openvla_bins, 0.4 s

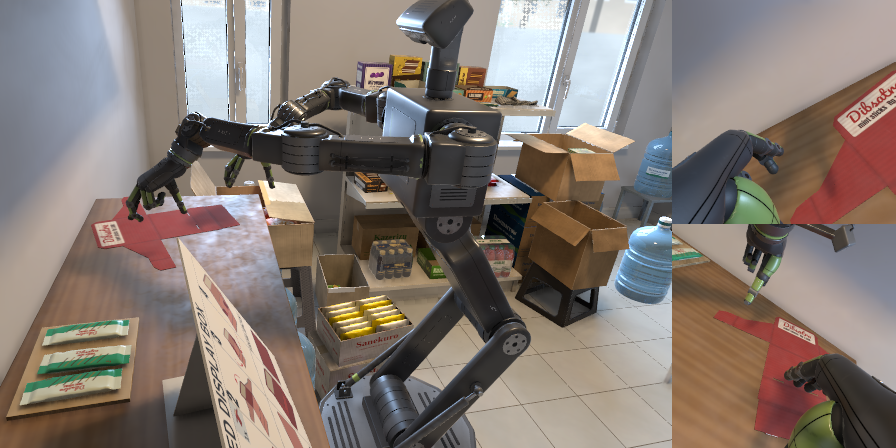R -235 -111 1333, -11 96 27, -93 -1 -36, 96, tips 15 -12 123, 21 106 124, 4 106 125, -13 107 122, -28 104 102. L -421 -26 1137, -6 91 42, 88 -15 45, 94, tips 15 12 123, 21 -106 124, 5 -88 123, -10 -40 66, -21 -39 60. Base. Camera 597, 7 -91 -42

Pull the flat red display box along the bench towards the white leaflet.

128 128 128 128 128 128 255 128 128 128 128 128 128 128 128 128 128 128 128 128 128 128 128 128 128 128 128 128 191 128 128 128 126 128 128 129 147 101 128 128 128 128 128 128 128 128 128
